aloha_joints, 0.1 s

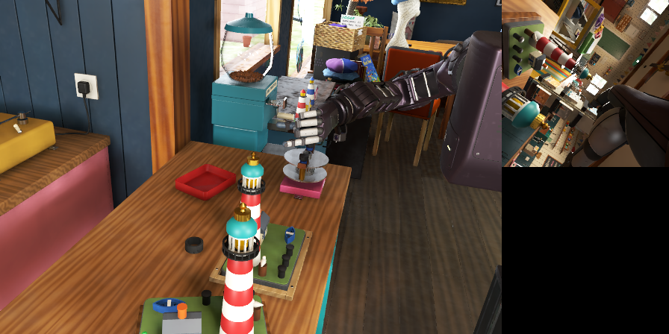R joints 29 62 -50 143 28 -21 -51, 410 -44 326, 93 34 -17, -35 94 -1, 60, tips 12 -11 103, 12 89 104, 5 36 62, -8 34 55, -18 33 50. Torso joints 826. Base. Camera 256 769 652, 23 -87 -44, -96 -28 5
[0.502, 1.082, -0.865, 2.495, 0.495, -0.359, -0.896, 0.75, 0.012, -0.011, 0.103, 0.012, 0.089, 0.104, 0.005, 0.036, 0.062, -0.008, 0.034, 0.055, -0.018, 0.033, 0.050, 0.826, 0.000, 0.000, 0.000]

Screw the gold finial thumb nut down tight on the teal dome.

done
